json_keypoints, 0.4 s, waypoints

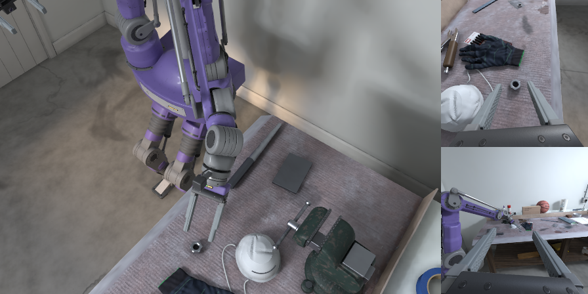R 339 -77 366, 6 99 -11, 99 -8 -14, 80. L 412 538 63, 63 17 -76, 25 -97 -1, 56. Camera 697 838 956, -47 -38 -80, -62 78 -1
{"right": {"points": [331.8, -196.0, 379.2, 289.7, -73.2, 372.4, 388.5, -80.8, 358.8]}, "left": {"points": [336.8, 518.1, 153.7, 421.8, 501.6, 62.3, 402.5, 575.3, 62.8]}}

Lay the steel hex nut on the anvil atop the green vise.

{"right": {"points": [332.5, -195.3, 379.1, 290.3, -72.5, 372.3, 389.1, -80.1, 358.7]}, "left": {"points": [355.7, 522.4, 108.2, 440.6, 505.9, 16.7, 421.2, 579.6, 17.2]}}
